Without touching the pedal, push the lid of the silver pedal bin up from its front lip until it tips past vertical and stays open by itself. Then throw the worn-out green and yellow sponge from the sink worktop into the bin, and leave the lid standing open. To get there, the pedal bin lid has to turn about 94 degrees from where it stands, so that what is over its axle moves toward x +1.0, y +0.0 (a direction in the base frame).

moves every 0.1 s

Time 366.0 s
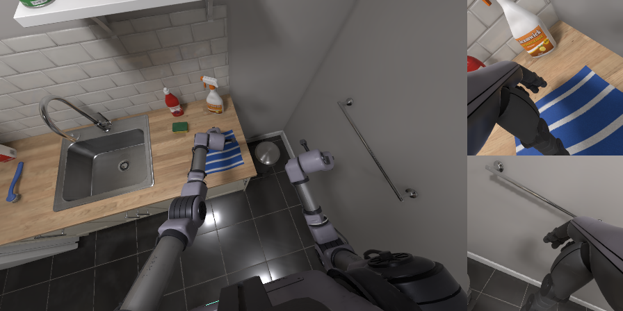C568 R596672314501599517598496520096t515488623i526605624m505606625r484606622l460602603e585649224 L480702356500600500527500404096t515512623i526395624m505394625r484394622l460398603e468625256

hold
B504497498
B514491491
B526483483
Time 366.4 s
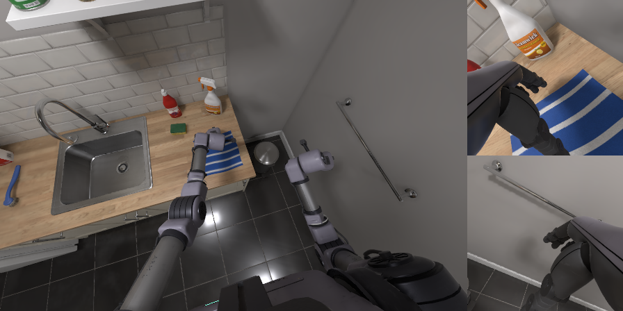C568 R596672314501599516598496520096t515488623i526605624m505606625r484606622l460602603e584649223 L480702355500600500527500404096t515512623i526395624m505394625r484394622l460398603e467625255

B537475476
B545469472
B547468471
B545469472
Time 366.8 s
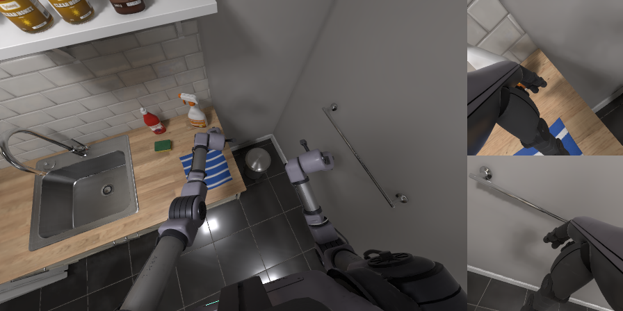C568 R596672315501599517598496520096t515488623i526605624m505606625r484606622l460602603e584649222 L480702356500600500527500404096t515512623i526395624m505394625r484394622l460398603e466625253

B538474475
B529481481
B515490490
hold
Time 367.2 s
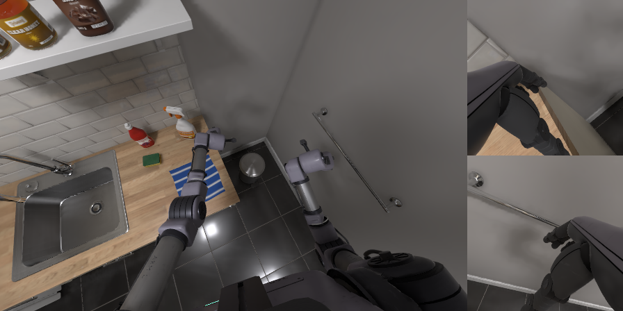C567 R596672315501599517598496520096t515488623i526605624m505606625r484606622l460602603e585649224 L480702356500600500527500404096t515512623i526395624m505394625r484394622l460398603e467625256

hold
hold
hold
hold
hold
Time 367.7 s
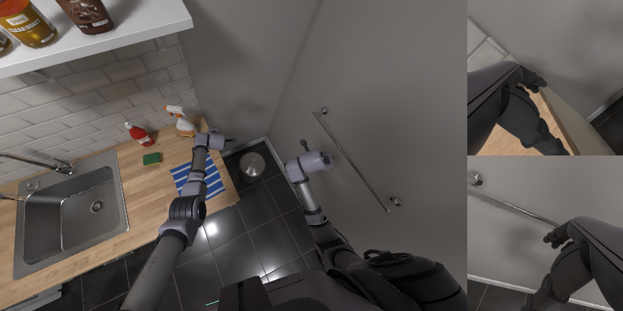C568 R596672314501599517598496520096t515488623i526605624m505606625r484606622l460602603e585649224 L480702356500600500527500404096t515512623i526395624m505394625r484394622l460398603e468625256

L496500497499499500500t500498500i500501500m500501500r500502500l500501501
L492500494497497499500t500492502i500504501m500502500
L484500487493494499500t500497501i500502501
L476499481491491498500t500501500i500499500
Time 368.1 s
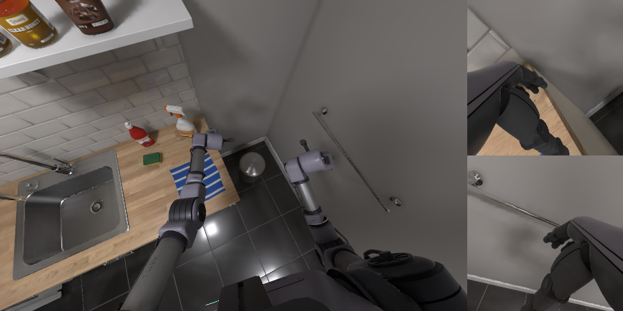C568 R596672314501599517598496520096t515488623i526605624m505606625r484606622l460602603e585649224 L477702353501600495531495405096t515507624i526397625m505395625r484396622l461399604e467628254

L469498473489489498500i500499500
L464497468489489498500
L461495467492490499500
L458494469495491502500
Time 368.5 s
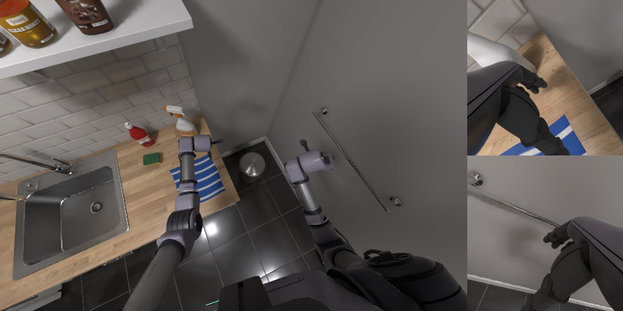C568 R596672314501599517598496520096t515488623i526605624m505606625r484606622l460602603e585649224 L462700339506598482546481413096t515510624i526396625m505396625r484396622l461399604e463636245

L456495474499493505500
L453495480502495507500
L451497486504497510500
L450497493505499512500
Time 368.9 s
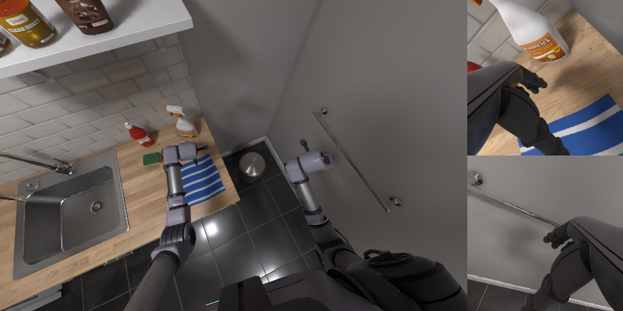C568 R596672314501599517598496520096t515488623i526605624m505606625r484606622l460602603e585649224 L442698330498599485554488417096t515510624i526396625m505396625r484396622l461399604e457642235

L450497497505501514500
L449497500505502515500
L451497502505503515500
L450497504504504514500
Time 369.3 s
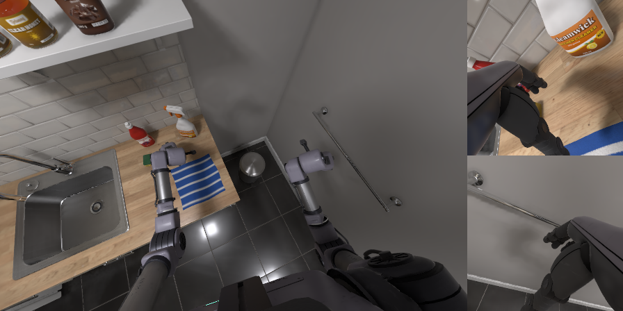C568 R596672314501599517598496520096t515488623i526605624m505606625r484606622l460602603e585649224 L419697330477597492552506415096t515510624i526396625m505396625r484396622l461399604e448643231

L451496504503504514500
L450496504502503515500
L455496503500503513500
L462495503500503510500
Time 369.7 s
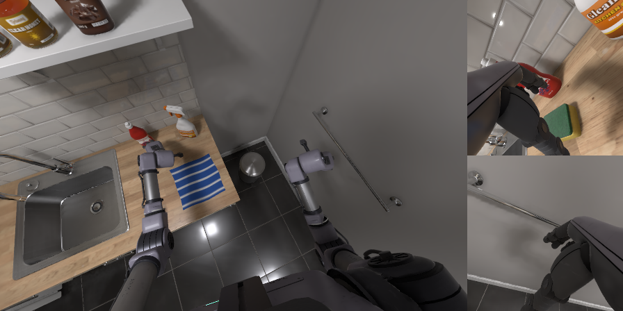C568 R596672314501599517598496520096t515488623i526605624m505606625r484606622l460602603e585649224 L398695332458590496546517413096t515510624i526396625m505396625r484396622l461399604e439642231

L471496501500502508500
L482498500500501505500
L492499501
L497500500500500501500
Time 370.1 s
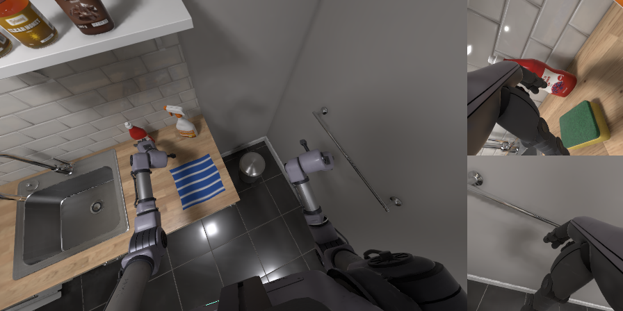C568 R596672314501599517598496520096t515488623i526605624m505606625r484606622l460602603e585649224 L389693333450587497542521412096t515510624i526396625m505396625r484396622l461399604e435640232

hold
hold
hold
hold
L500504500t500497501i500503501m500503500r500503500l500501501
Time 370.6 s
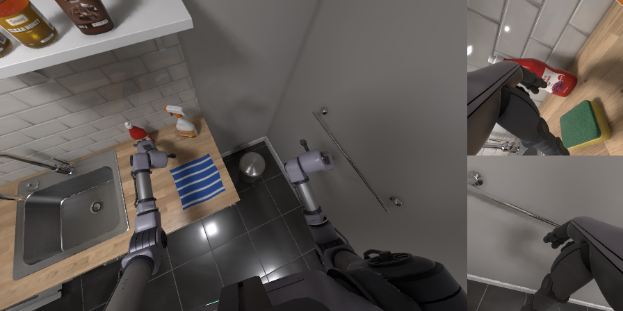C568 R596672314501599517598496520096t515488623i526605624m505606625r484606622l460602603e585649224 L389694332450587497542521412096t515510624i526396625m505396625r484396622l461399604e435640232

L498510500t500496501i500505501m500505500r500505500l500502501
L496519500t500495500i500504500m500505500
L494525499t500497500i500502499r500503500l501503502
L494527499t500496501i500499500
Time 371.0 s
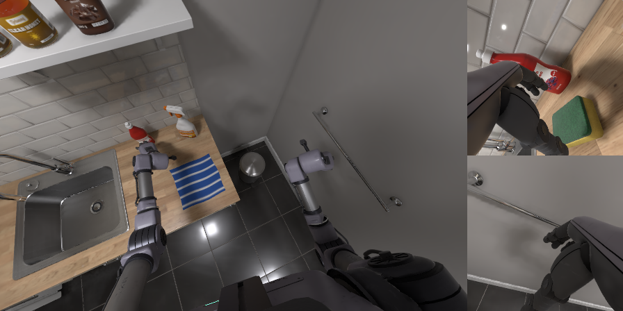C568 R596672314501599517598495520096t515488623i526605624m505606625r484606622l460602603e585649224 L387701332450587497542521412089t515505624i525402626m505401625r485400622l461403606e434639234

L494526499t499500500i500501500m500501500
L495522499i500501500
L495518500499500500500t500501499
L496514500
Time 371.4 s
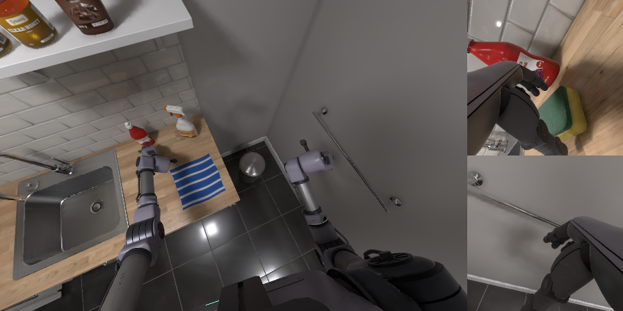C568 R596672314501599517598495520096t515488623i526605624m505606625r484606622l460602603e585649224 L384711332450587496542520412088t515504625i525402626m505402625r485401622l462404606e433635240

L498509500
L499505499
hold
hold
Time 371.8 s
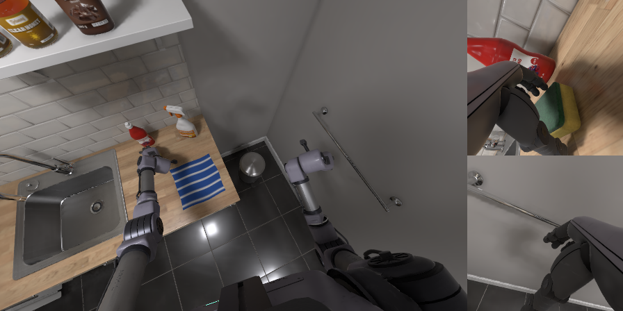C568 R596672314501599517598496520096t515488623i526605624m505606625r484606622l460602603e585649224 L384713332450587496542520412088t515505624i525402625m505402625r485401622l462404606e433634242

hold
Lt500497500i500502500m500502500r500502500l500499500
Lt500493500i499505500m500505500r500505500l500502501
Lt500490500i499508500m500508500r501508500l501505502
Lt500489500i499510500m500510500r501510500l502507503
Lt500489500i499511500m500511500r501511500l502509502
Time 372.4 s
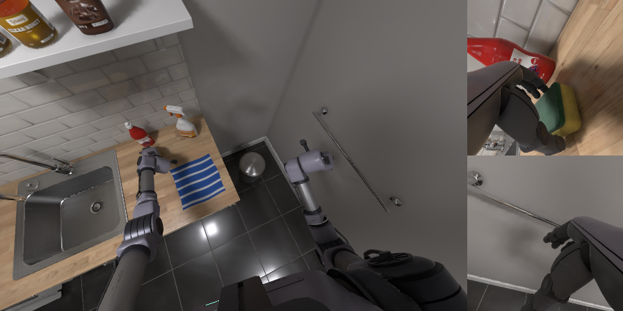C568 R596672314501599517598496520096t515488623i526605624m505606625r484606622l460602603e585649224 L384713332450587496542520412070t515495624i524410625m505409625r485409622l462408608e433634242

Lt500489500i499511500m500511500r501511500l502509501
Lt500488500i499511500m500512500r501511500l502509500
Lt500489500i499511500m500512500r501511500l502509500
Lt500498500i500501500m500501500r500504500l501506500
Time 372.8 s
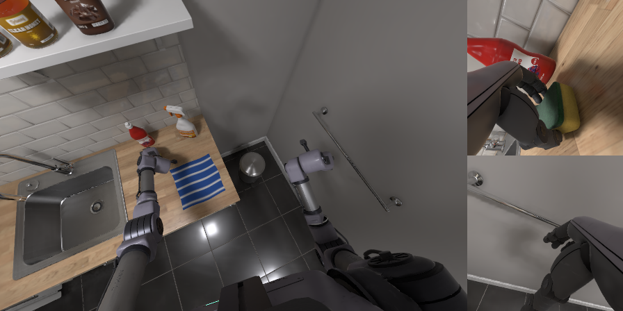C568 R596672314501599517598496520096t515488623i526605624m505606625r484606622l460602603e585649224 L384713332450587496542520412051t515487624i523421626m505420626r487423622l465420609e433634242

Lt501492499i500504499m500501499r500503500l501505500
Lt501485498i499507499m500503499r500502500l501504500
Lt501483498i499509499m500506499
hold
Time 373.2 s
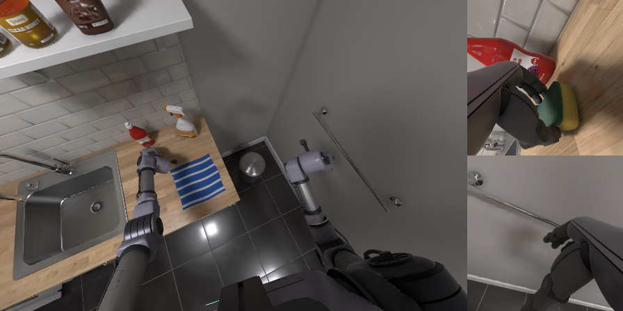C568 R596672314501599517598496520096t515488623i526605624m505606625r484606622l460602603e585649224 L384713332450587496542520412044t515481624i523424625m505421625r487426622l466426609e433634242

R498503500501501501500 L499495500501499500500t501487498i499508499m500506499r500502500l501502500
R496506501502501503500 L497488500502499501500t501488498i499508499m500506499r500503500l501503500
R493512501503502505500 L496476499505500503500t501488498i499508499m500507499
R490517502504503507500 L499466498509501505500i499508499r500503500l501502500
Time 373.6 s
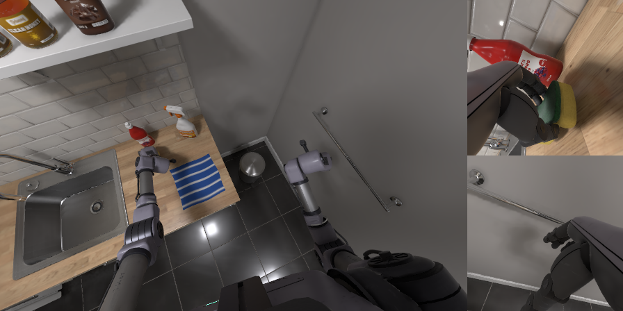C568 R594674315498598519598499518096t515488623i526605624m505606625r484606622l460602603e584649223 L383708332449586499542524413038t515477624i523426625m505424625r487429622l467429609e433637237

R487522502505505509500 L505463494513504507500t501489498i499508499m500506499l500502500
R485525502507506510500 L510465492515506509500t501488498i499508499r500502500l500502500
R484525502507506511500 L516469489515507509500i499508499m500505499r500502500l500502500
R483525502507506512500 L521471487515509509500t500490498m500505499r500502500l500502500
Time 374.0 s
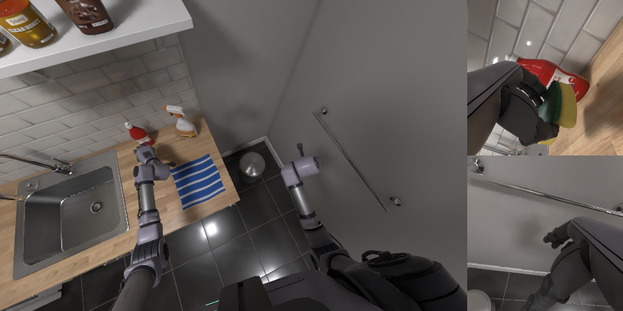C568 R587684316485595528599512511096t515488623i526605624m505606625r484606622l460602603e580650220 L387693330440578520532546417034t516476624i523428625m505426625r487432622l467431609e437645220

R484522502507507512500 L525476484515511508500t500493499i500506499r500502500l500502500
R484522501507507512500 L529479481514512508500t500495499i500505499m500504500r500502500l500502500
R485521501507507511500 L533482478513513507500t500497499i500504499
R485520501507507511500 L539484474512515506500t500497500m500503500l500501500
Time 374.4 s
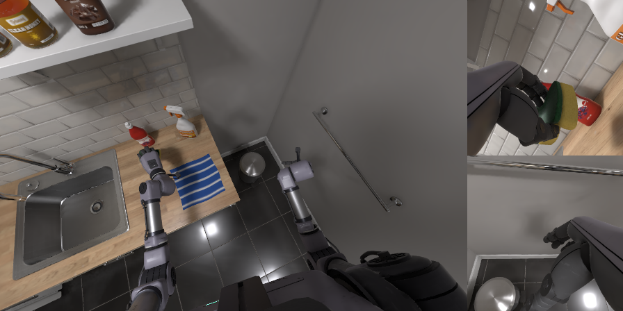C568 R580694318473588540596528503096t515488623i526605624m505606625r484606622l460602603e577650216 L399682323438564545512564425036t515478624i523428625m505427626r488434622l468433609e444650202

R485519500507507511500 L542488470509516506500t501496500i500503500l500501500
R486518501506507512500 L543492469507516506500t501496500
R487517501506508512500 L544495467505517504500m500502499
R487515501506508511500 L544498466503517503500t500495499i500503499
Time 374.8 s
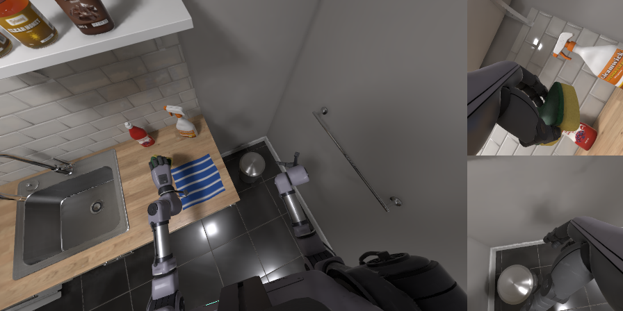C568 R573701319464577552589545496096t515488623i526605624m505606625r484606622l460602603e574650213 L418678310447554565490572432040t515482625i523427626m505427626r488434622l468434609e452650182

R487514500506507511500 L541501465501516503500e524492462
R489513500506507511500 L541504465499516502500e515490462
R490513500506507511500 L541506463498515501500t501493499e511488463
R489513500506507511500 L539506462497515501500t501488498i499506499m500504499e516487465
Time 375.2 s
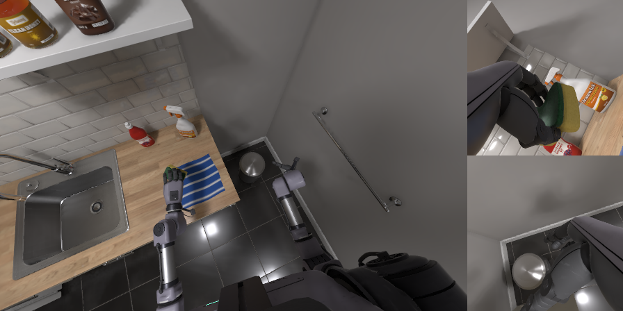C568 R568707319458566562580559491096t515488623i526605624m505606625r484606622l460602603e572650211 L435679295460553575472571436042t515483625i523427625m505426625r488434622l468434609e460646166

R490512500506507512500 L540508461496515501500t501484498i499508499m500505499e521485467
R491510500506507512500 L537509462494515500500t501484498i499509499
R491509500506508512500 L536511459493515500500i499507499
R492508500505508511500 L535511459493514500500t501492498i500505499
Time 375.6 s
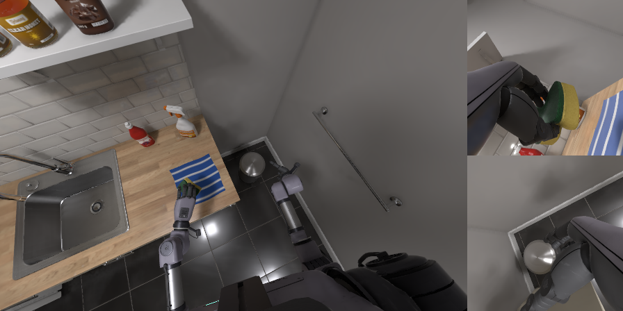C568 R564711320455552573567573489096t515488623i526605624m505606625r484606622l460602603e571650208 L452683279476558578458566438034t515477624i523429626m505427625r488434622l468434609e469639153

R493508500505507511500 L534511458492513499500t500494499r500501500l500501500
R494507501506507511500 L532511458491512499500t500495499i500504499
R496506500505506510500 L531511456490512499500t500495500m500503500
R496505500504505508500 L529510456490512498500t501495500i500503500
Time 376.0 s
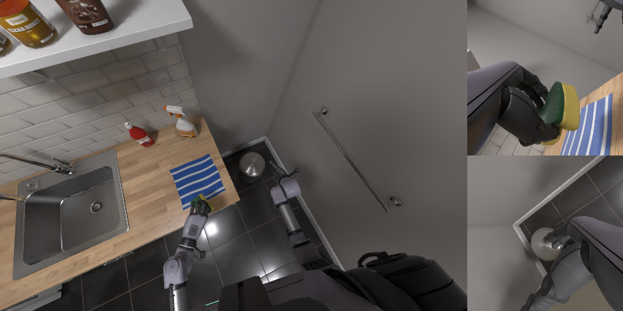C568 R561713320456539581553584489096t515488623i526605624m505606625r484606622l460602603e571649207 L467687260490568573447558438037t515480625i523428625m505427625r488435622l468435609e477630142

R498503500503503506500 L528509455490512498500t501495500
R498501500502502504500 L527509455489512498500t501494499m500503499
L525507459490510498500r500501500
L520505465491508498500t500494499
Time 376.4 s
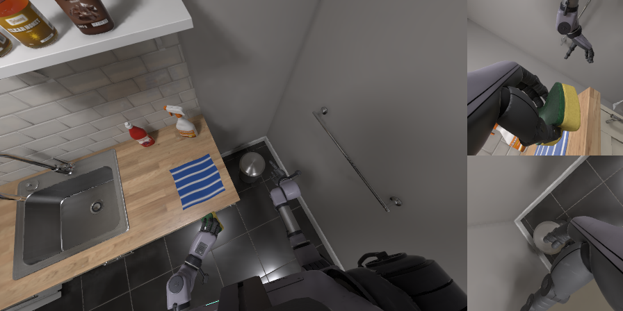C568 R560714320456533584547588490096t515488623i526605624m505606625r484606622l460602603e571649206 L479691241503578562438551440039t515482625i523427626m505427626r488435622l468435609e482620134

L515503472493506498500
L511503479495505498500
R500500500 L506502488497503499500
hold
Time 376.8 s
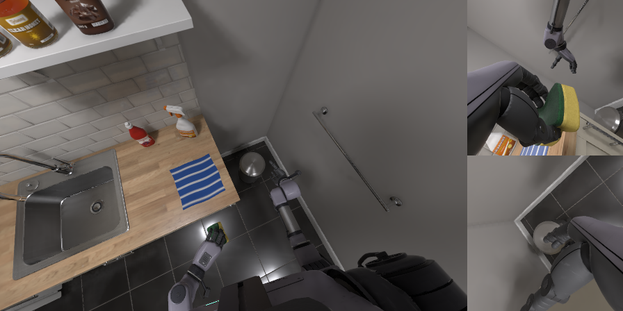C568 R560714320456533584547588490096t515488623i526605624m505606625r484606622l460602603e571649206 L484692231509583555435547440040t515482625i523427626m505427626r488436622l468435609e485615131

hold
L500500500
hold
R500502500 L500502500
R500505500e500504500 L500504500e500505501
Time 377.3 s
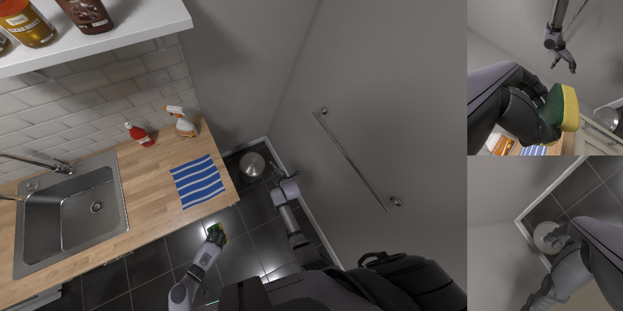C568 R560715320456533584547588490096t515488623i526605624m505606625r484606622l460602603e571649206 L484693231509583555435547440040t515482625i523427626m505427626r488436622l468435609e485615131

R500507500e500508500 L500507500e501508500
R500510500e500512500 L500511500e501512500
R500514500e500515500 L500514500e501515500
R500518500e500518500 L500517500e501518500
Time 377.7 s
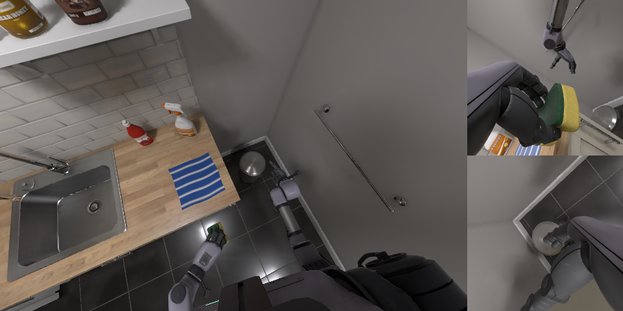C568 R560714320456533584547588490096t515488623i526605624m505606625r484606622l460602603e571648206 L484692231509583555435547440040t515482625i523427626m505427626r488436622l468435609e485614131

R500520500e500520500 L500519500e500520500
R500522500e500521501 L500523500e499522501
R500526500e500522502 L500526500e498524501
R500525500e500521502 L500525500e498523501
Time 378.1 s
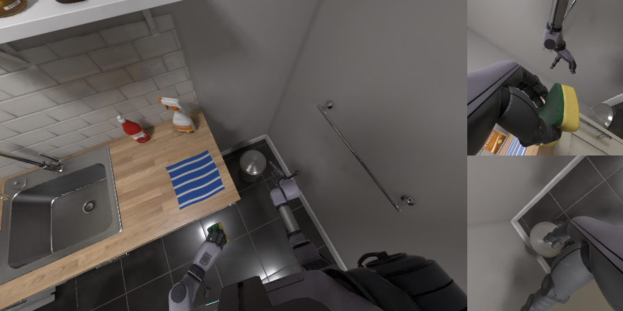C568 R560716320456533584547588490096t515488623i526605624m505606625r484606622l460602603e571648207 L484694231509583555435547440040t515482625i523427626m505427626r488436622l468435609e484615131

R500523500e500521501 L500523500e499522501
R500521500e500521500 L500521500e500521500
R500520500e500521500 L500520500e500520500
R500521500e500521500 L500521500e500521500
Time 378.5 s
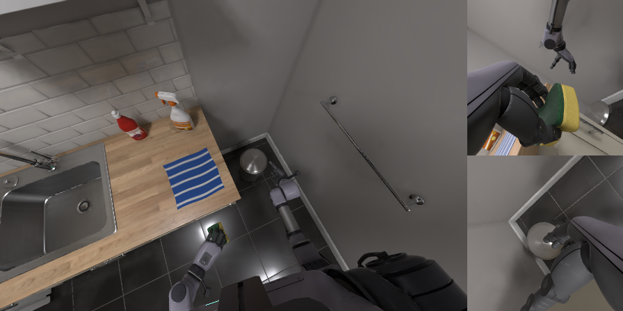C568 R560716320456533584547588490096t515488623i526605624m505606625r484606622l460602603e571648207 L484694231509583555435547440040t515482625i523427626m505427626r488436622l468435609e484615131

R500521500e500521500 L500521500e500521500
R500522500e500521500 L500521500e500521500
R500520500e500520500 L500520500e500520500
R500519500e500520499 L500519500e500520500
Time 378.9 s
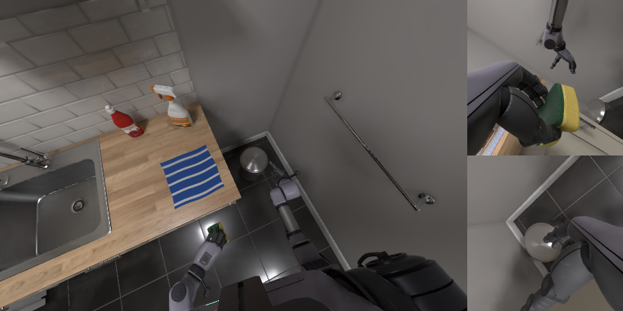C568 R560716321456533584547588490096t515488623i526605624m505606625r484606622l460602603e571648207 L484694231509583555435547440040t515482625i523427626m505427626r488436622l468435609e484615131

R500521500e500521500 L500521500e500521500
R500521499e500521500 L500521499e500521500
R500519500e500520500 L500520500e500520500
R500520500e500520500 L500519500e501520500
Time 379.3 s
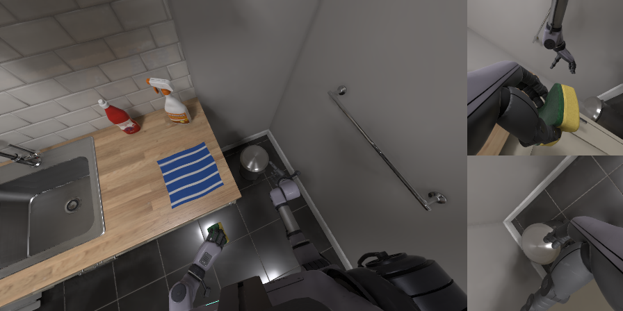C568 R560716320456533584547588490096t515488623i526605624m505606625r484606622l460602603e571648207 L484694231509583555435547440040t515482625i523427626m505427626r488436622l468435609e484615131

R500520500e500521500 L500519500e501520500
R500522500e500521500 L500522500e500522500
R500521500e500521500 L500522500e500522500
R500520500e500521500 L500520500e500521500
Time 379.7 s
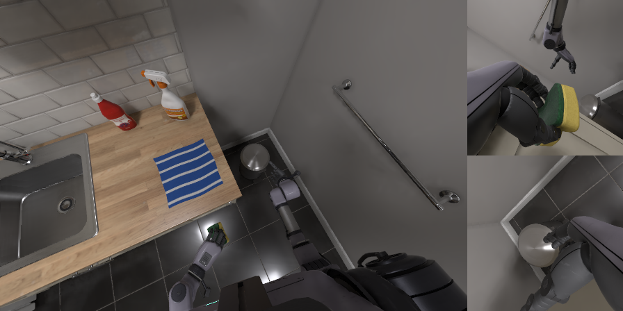C568 R560716321456533584547588490096t515488623i526605624m505606625r484606622l460602603e571648207 L484694231509583555435547440040t515482625i523427626m505427626r488436622l468435609e484615131

R500522500e500521500 L500522500e500521500
R500521500e500520500 L500521500e500521500
R500521500e500521500 L500521500e500521500
R500520500e500521499 L500519500e501520500
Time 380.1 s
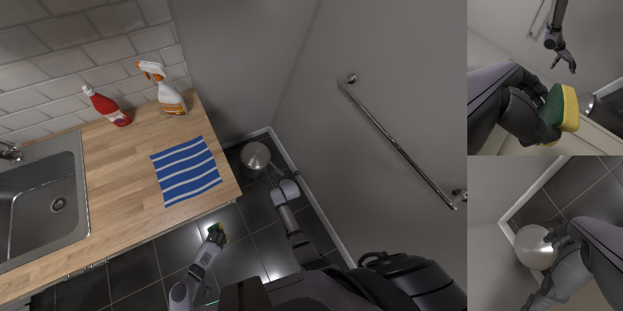C568 R560716320456533584547588490096t515488623i526605624m505606625r484606622l460602603e571648207 L484694231509583555435547440040t515482625i523427626m505427626r488436622l468435609e484615131

R500521500e500521500 L500521500e500521500
R500521500e500521500 L500521500e500521500
R500521500e500521500 L500521500e500521500
R500522500e500521500 L500522500e500522500
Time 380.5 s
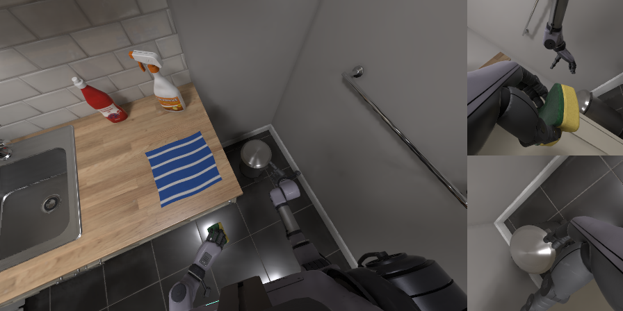C568 R560716320456533584547588490096t515488623i526605624m505606625r484606622l460602603e571648207 L484694231509583555435547440040t515482625i523427626m505427626r488436622l468435609e484615131

R500521500e500521500 L500521500e500521500
R500521500e500521500 L500521500e500521500
R500520500e500521500 L500520500e500521500
R500520500e500521499 L500520500e501520500
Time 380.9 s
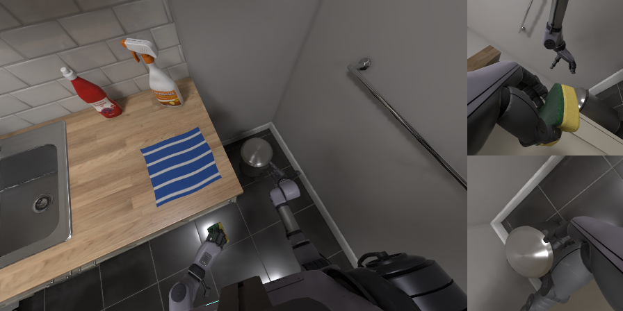C568 R560716321456533584547588490096t515488623i526605624m505606625r484606622l460602603e571648207 L484694231509583555435547440040t515482625i523427626m505427626r488436622l468435609e484615131

R500521500e500521500 L500521500e500521500
R500521500e500521500 L500521500e500521500
R500522500e500521500 L500522500e500522500
R500520500e500521500 L500520500e500520500
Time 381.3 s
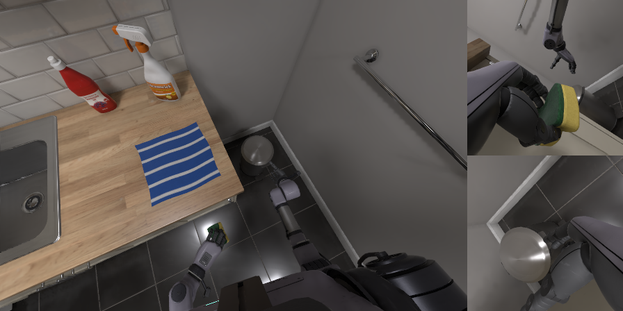C568 R560716320456533584547588490096t515488623i526605624m505606625r484606622l460602603e571648207 L484694231509583555435547440040t515482625i523427626m505427626r488436622l468435609e484615131

R500520500e500521500 L500520500e500521500
R500520500e500521499 L500519500e501520500
R500518500e501521499 L500518500e502519500
R500516500e501521498 L500516500e503519499
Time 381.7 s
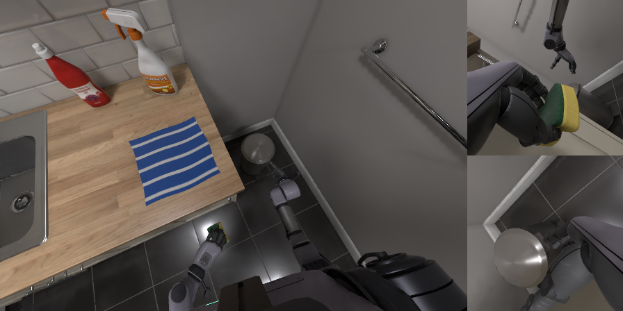C568 R560715321456533584547588490096t515488623i526605624m505606625r484606622l460602603e571648207 L484693231509583555435547440040t515482625i523427626m505427626r488436622l468435609e484615131

R500512500e501516498 L500512499e502514499
R500509500e500510500 L500509499e500509500
R500505500e500504500 L500506500e499505501
hold
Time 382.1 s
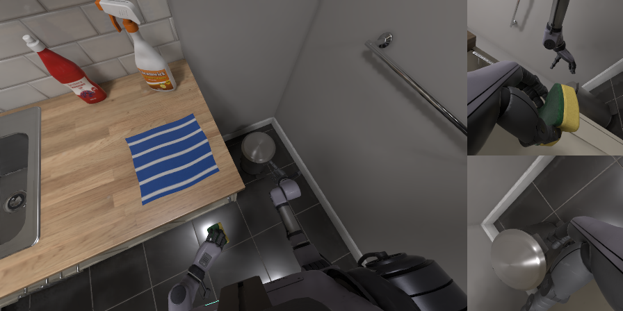C568 R560714320456533584547588490096t515488623i526605624m505606625r484606622l460602603e571649206 L484692231509583555435547440040t515482625i523427626m505427626r488436622l468435609e485615131

hold
hold
R500501500
R500505500e500505500 L500504500e500505500
R500511500e500512500 L500511500e500512500
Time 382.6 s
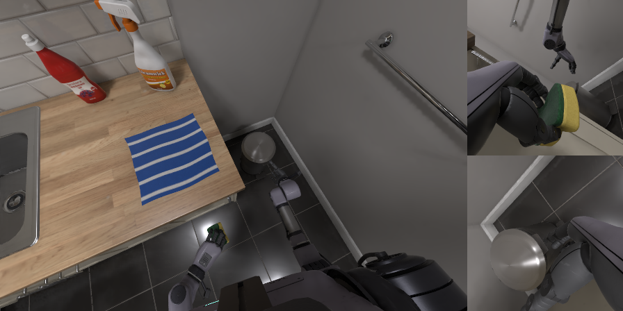C568 R560714320456533584547588490096t515488623i526605624m505606625r484606622l460602603e571648206 L484692231509583555435547440040t515482625i523427626m505427626r488436622l468435609e485614131

R500518500e500519500 L500519500e500519501
R500524500e500521501 L500524500e499523501
R500527500e499522502 L500527500e497525501
R500526500e500522502 L500526500e498524501
